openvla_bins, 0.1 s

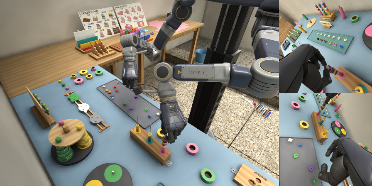R -30 -23 841, -1 80 59, 7 59 -80, 10, tips 17 29 106, 18 66 108, 7 43 74, -10 40 66, -22 39 59. L 100 163 603, 0 81 59, -26 -57 78, 1, tips 18 -34 106, 18 -57 108, 7 -44 67, -9 -40 59, -21 -39 53. Base. Camera 1444, 0 -79 -62

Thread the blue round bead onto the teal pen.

128 128 128 128 128 128 28 128 128 128 128 128 128 128 128 128 128 128 128 128 128 128 128 128 128 128 161 153 0 128 128 128 128 128 128 128 128 128 128 127 127 128 127 127 128 128 128
